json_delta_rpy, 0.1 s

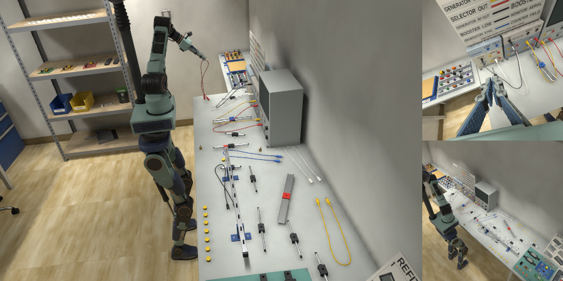R 299 590 335, 72 -9 -69, -13 -99 -1, 2. Base. Camera 274 -1474 994, 0 84 -55, 99 -7 -10

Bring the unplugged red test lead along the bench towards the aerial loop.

{"arm": {"position": {"x": -4.0, "y": -21.1, "z": -11.0}, "grip": 0.00}}
